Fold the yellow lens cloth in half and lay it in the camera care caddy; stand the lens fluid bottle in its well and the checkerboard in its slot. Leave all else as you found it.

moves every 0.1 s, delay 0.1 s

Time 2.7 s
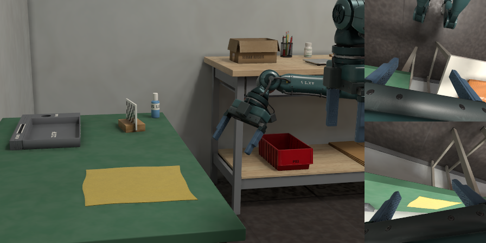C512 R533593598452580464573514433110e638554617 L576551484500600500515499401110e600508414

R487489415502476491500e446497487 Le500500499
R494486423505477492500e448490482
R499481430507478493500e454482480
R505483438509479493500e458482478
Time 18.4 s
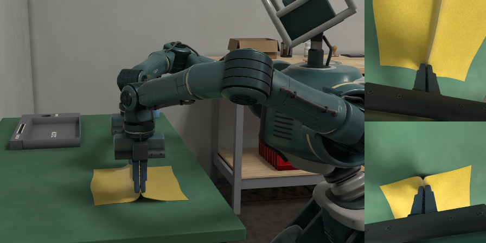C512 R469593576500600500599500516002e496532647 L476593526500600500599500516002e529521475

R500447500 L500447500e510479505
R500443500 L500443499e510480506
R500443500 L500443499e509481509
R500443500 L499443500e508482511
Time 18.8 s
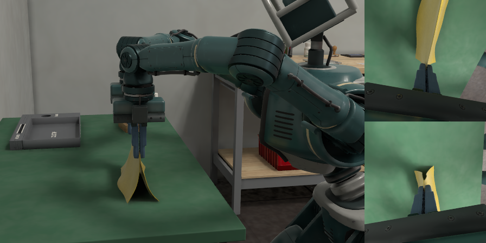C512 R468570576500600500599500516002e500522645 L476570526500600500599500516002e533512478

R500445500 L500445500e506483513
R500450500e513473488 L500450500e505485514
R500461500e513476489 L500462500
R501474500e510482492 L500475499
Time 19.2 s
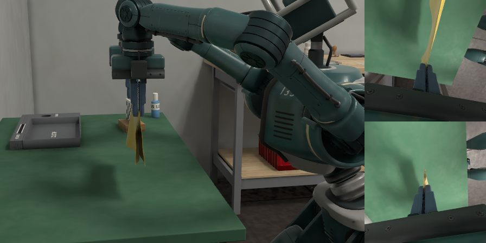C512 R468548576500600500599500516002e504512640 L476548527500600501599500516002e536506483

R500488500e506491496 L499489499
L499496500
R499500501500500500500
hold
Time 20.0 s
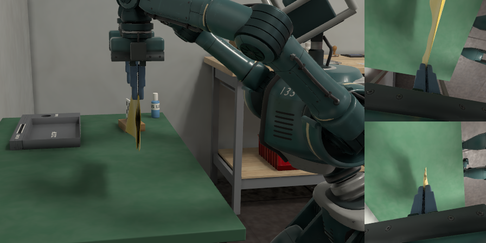C512 R468543576500600500599500516002e506509639 L476543526500600500599500516002e536505484

hold
hold
hold
hold
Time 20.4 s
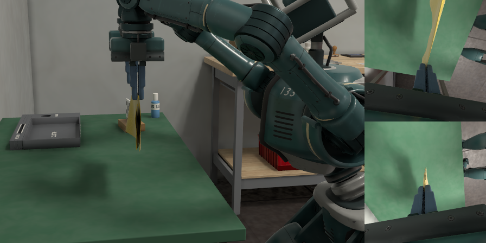C512 R468543576500600500599500516002e506509639 L476543526500600500599500516002e536505484

hold
B501498499
B502495498
B504490496
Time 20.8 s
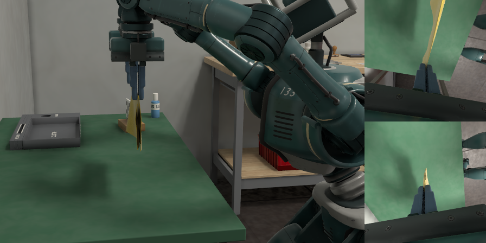C512 R468543576500600500599500516002e506509640 L476543527500600500599500515002e535505485

B506486495
B508482493
B509479492
B510475491
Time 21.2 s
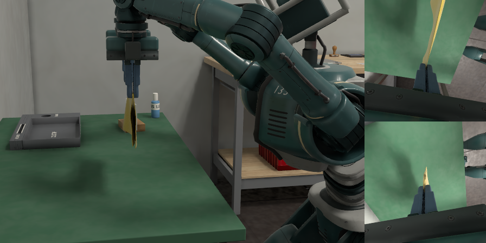C512 R465543584500600500599500514002e503509647 L471543534500600500599500514002e529505493

B512471489
B513468488
B514466487
B514464487
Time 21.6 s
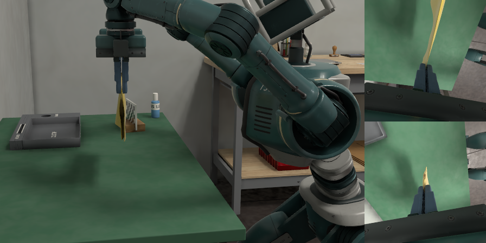C512 R458543599500600500599500511002e498509662 L463543550500600500599500511002e519505507

B515463486
B516461485
B517460485
B517460485
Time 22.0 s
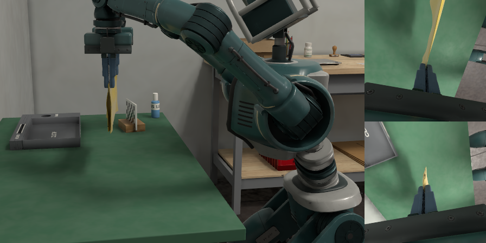C512 R450543619500600500600500507002e492509681 L453543569500600500600500507002e507505525

B516461485
B515461485
B515462486
B515464486
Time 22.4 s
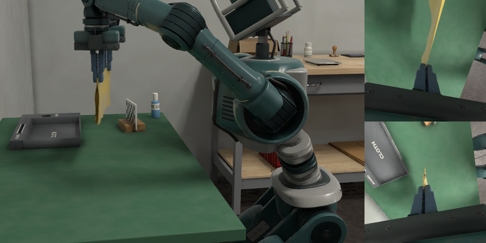C512 R443543641500600500600500503002e488509700 L443543591500600500600500502002e496505543

B515465487
B513468488
B512471489
B511474490
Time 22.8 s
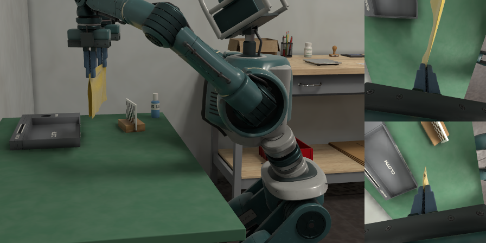C512 R438543657500600500600500499002e485509712 L436543607500600500600500499002e488505555

B510477491
B508480492
B506484494
B505489496
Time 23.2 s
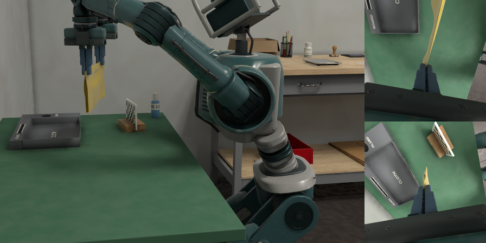C512 R434543671500600500600500496002e483509726 L431543621500600500600500496002e481505569

B503493497
hold
hold
hold
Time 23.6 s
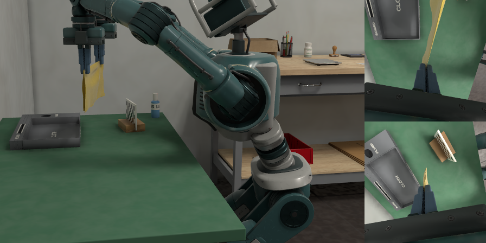C512 R433543675500600500600500496002e483509728 L430543625500600500600500495002e480505571

hold
hold
hold
hold
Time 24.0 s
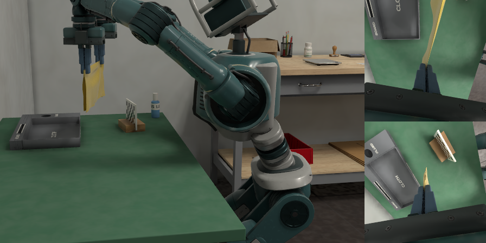C512 R433543675500600500600500496002e483509728 L430543625500600500600500495002e480505571

hold
hold
R500500500
hold
R493500502500499502500 L495500501500499502500
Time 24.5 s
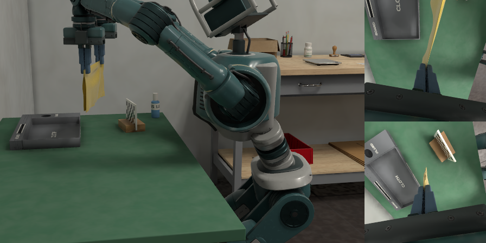C512 R433543675500600500600500496002e483509728 L430543625500600500600500495002e480505571

R485501504500498504500 L488501503500498504500
R471503507499497508500 L476503507499497508500
R458503509499496512500 L466503510499495512500
R449503511499494514500 L459503512499494515500
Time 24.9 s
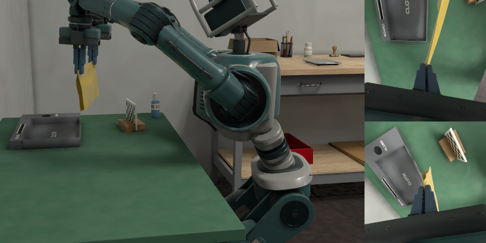C512 R422544677489599499599511500002e481511728 L421544627490599499599510500002e478506576

R445503512499493516500 L457503512499494516500
R443503512499494517500 L455503512499494516500
R442503512499494517500 L455503513499493517500
R443503512500494517500 L455503512498493517500
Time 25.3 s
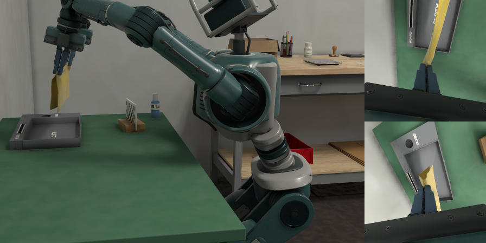C512 R399545682468595495594532508002e477516725 L403545632468595496594532509002e475509586

R445503512500494516500 L456503512498494516500
R452508510499494514500 L461509510499495514500
R460516507499496511500 L468517507500496511500
R472527503500498508500 L478527503500497507500e494511507
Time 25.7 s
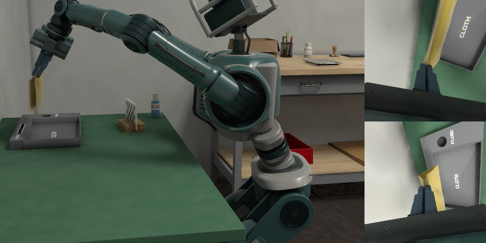C512 R379549686452587491586549515002e472523721 L387549637451587491586550515002e472515595

R483535501 L486535500
R489540500 L490540499
R492541499 L492542499
R497539500 L498540499
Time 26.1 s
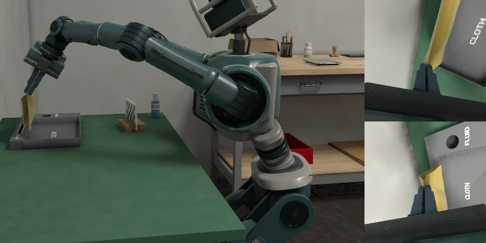C512 R373565686449585490584552516002e469530723 L382565637449586490584552516002e468520595

R504534501 L505535500
R513528502e506503521 L513527502500500501500
R519524504 L520523503
R523521505 L524520504
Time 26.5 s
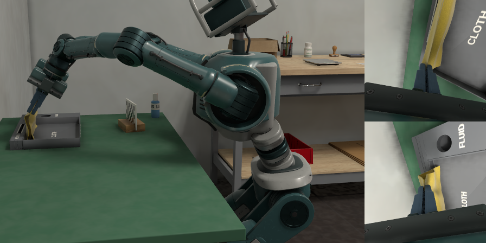C512 R378578686449585491584552516002e471532731 L386577637448585490584553516002e468520591

R525520505 L525520504
R525520505 L525521505500500499500
R525520505 L524520505
R524521504 L525520504
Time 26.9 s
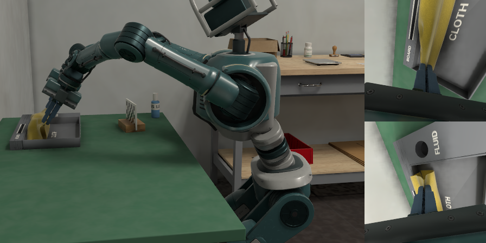C512 R388586688448585490584553516002e476533741 L397586639448585490584552516002e469518588

R524520504 L525520504
R523520504 L524520504
R522518505 L522518505e499503498
R518515504 L517514504e498505497
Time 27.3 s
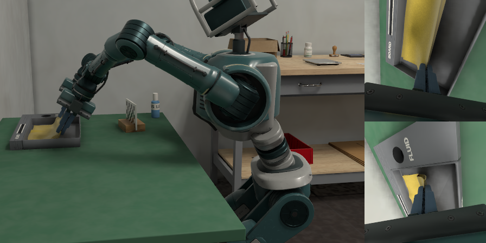C512 R398594690448585490584553516002e480535747 L406594641448585490584553516002e470517588

R512510502 L512510502
R506505501 L506505501
L503503500
L501501500
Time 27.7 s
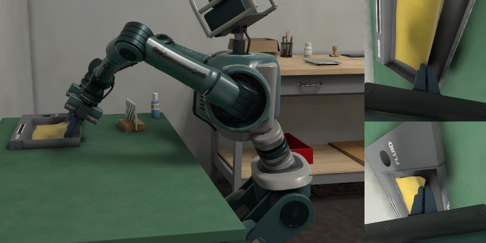C512 R401597691448585490584552516002e481536750 L410597642448585490584552516002e469518587

hold
R500500500500500500514 L500499500500500500514
hold
L500500500
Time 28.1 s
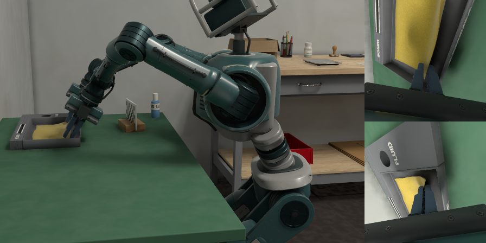C512 R401597691449585490584552516006e481536750 L410597642449585490584552516013e469518587

hold
hold
R501497500e502494500 L501497500
R503493500 L503493501
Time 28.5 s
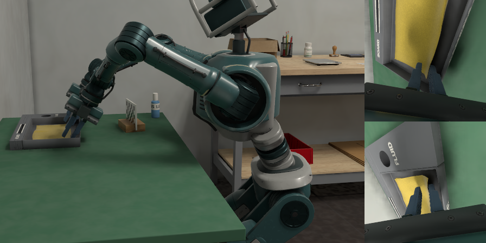C512 R401597691449585490584552516016e481535750 L410597642449585490584552516016e469518587

R506485501 L506485501
R508478502 L507478501
R507467501 L506467501
R505460501 L505460501
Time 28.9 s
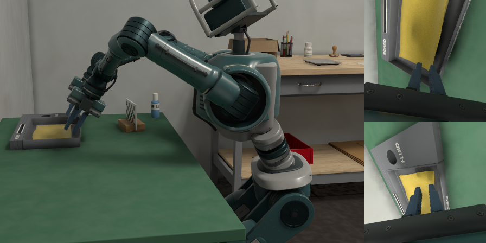C512 R404588692448585491584553516016e484531751 L412588642448585490584552516016e472513585

R502455500 L502456501
R501455500 L500456500
R500463499 L499462500
R500475499 L500474500
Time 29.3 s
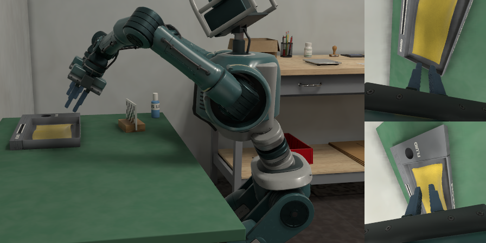C512 R404570692448585491584552516016e486525750 L413570642449585490584552516016e476507583

R499487500e502493498 L499487500
Re502495499
hold
hold
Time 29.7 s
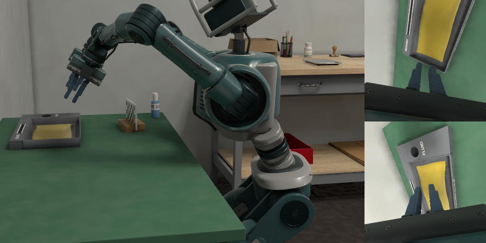C512 R404567692448585491584552516016e487523750 L413567642449585490584552516016e477507583

hold
B500498493
B501494479
B501489461
B501485446
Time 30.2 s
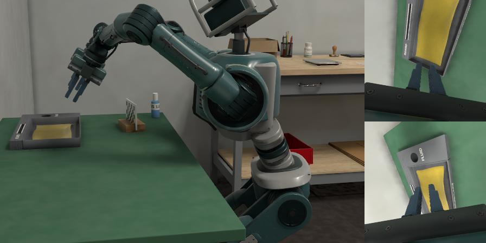C512 R407567702448585494584552511016e493523755 L413567652448585493585552511016e473507589

B501482436
B502481431
B502481433
B501483441
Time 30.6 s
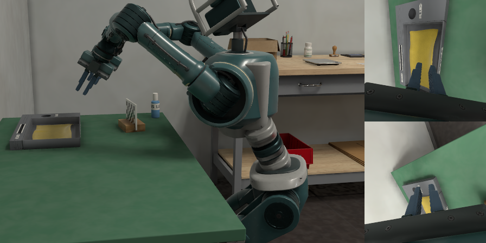C512 R420567736448585503585552495016e515523772 L417567686448585503585552495016e464507613

R500500499500499500500 B501487453
B501492468
B501496485
B501497488
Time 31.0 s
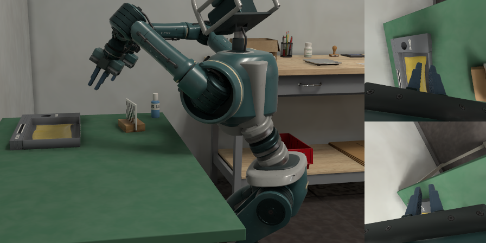C512 R430567753448585508584552487016e528524780 L421567704449585508584552486016e461507626

B503494477
L501500501 B505490458
R501500502 B507486443
B507483434
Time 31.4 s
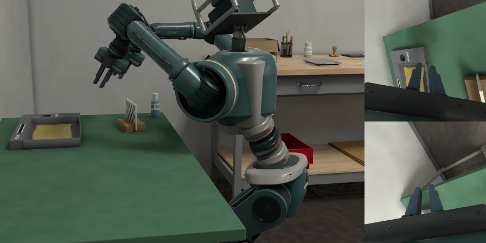C512 R440567769450585514582552478016e540524785 L427567721450585514582552477016e458507640

B508482431
B508483433
B507486442
B505489456
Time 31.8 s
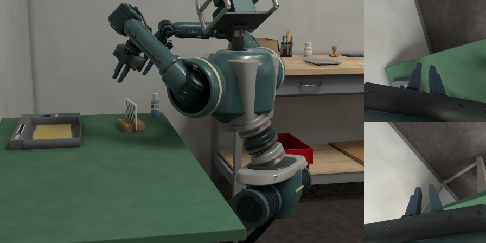C512 R463567796453585523576552463016e565524793 L441567752453585523576552462016e456507666

B503493472
hold
hold
hold
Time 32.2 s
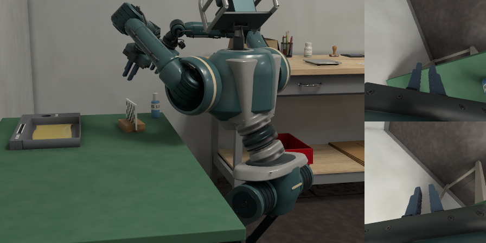C512 R470567802454585525575552459016e571524794 L445567759454585525574552458016e456507673

hold
hold
R506500498499500498500 L503500497500498498540
R515500496497500495500 L507501493501496496500
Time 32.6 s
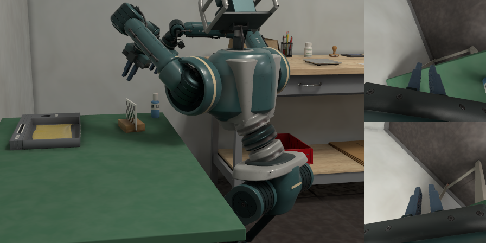C512 R471567802455586525575551459016e571524794 L446567758455586525575551459022e456506672

R527499494495500492500 L513502488502493493500
R536499491493500489500 L518503484503490490500
R543499489492500486500 L521503481503488488500
R545499488492499485500 L522503480503487488500
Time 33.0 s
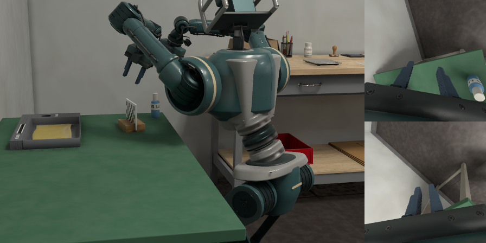C512 R485567799468593517582536455016e578523794 L452568752463590523586542472056e454505668

R546499489492499485500 L522503480503487488500
R547498489491500485500 L522503480503487487500
R545498489492500485500e516497498 L522503480503487487500
R541498490493500486500 L522503480503487487500
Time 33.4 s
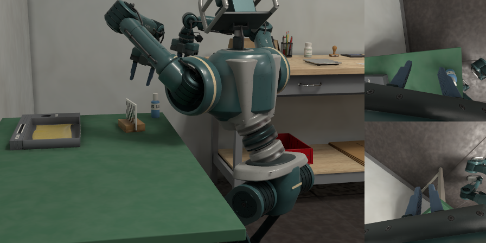C512 R504566794488599506587513452016e585523794 L462569744476594522596527491056e452504662

R532499492494500489500 L523503480503487487500e497496484
R521500494495500492500 L523503481502488488500
R511500497 L522503481502488488500
L519502483503489489500
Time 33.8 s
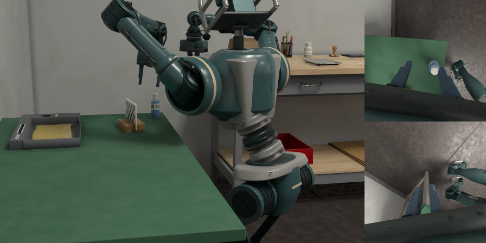C512 R514565792500600500588500452016e589523794 L471570736489597522599510509056e450503655

L515501487502491491500
L510501491501494494500
L505501496
hold
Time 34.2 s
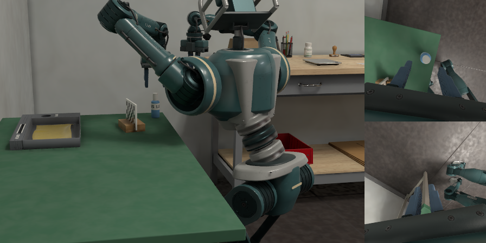C512 R514565792500600500588500452016e589523794 L476571732495597524598500519056e449503651

hold
hold
L500504501
L500510501
L499519503
